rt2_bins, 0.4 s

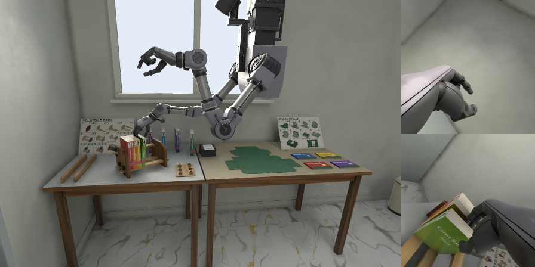R 706 -156 1015, 27 -14 -95, 80 58 15, 35, tips 15 22 124, 23 72 125, 5 72 125, -11 41 64, -27 38 58. L 578 315 1442, 78 11 -62, -63 11 -77, 12, tips 15 -27 124, 22 -65 126, 5 -43 74, -11 -40 66, -27 -38 59. Base. Camera 404 1221 1438, -7 -96 -28, -100 6 2

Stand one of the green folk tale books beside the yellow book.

0 133 132 138 128 128 128 162 128 128 128 128 128 128 128 128 128 128 128 128 128 128 129 128 128 128 128 128 128 222 128 128 128 128 128 128 128 128 128 128 128 128 128 128 128 128 128 128
